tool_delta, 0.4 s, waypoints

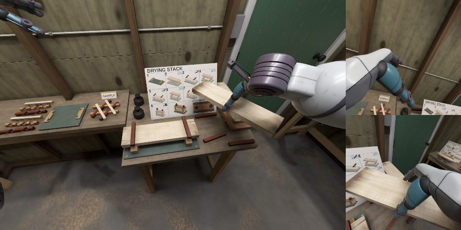R 267 373 441, -21 95 23, 73 0 68, 105, tips 20 -5 154, 30 120 156, 6 121 155. L -419 84 489, 68 52 52, 45 26 -85, 119, tips 21 14 152, 30 -130 154, 6 -130 154. Base. Camera 1465, 0 73 69, 100 0 0

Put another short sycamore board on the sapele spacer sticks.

R586385535517501451485t502539503i499475502m500485500 L499500500i500500500m500500500
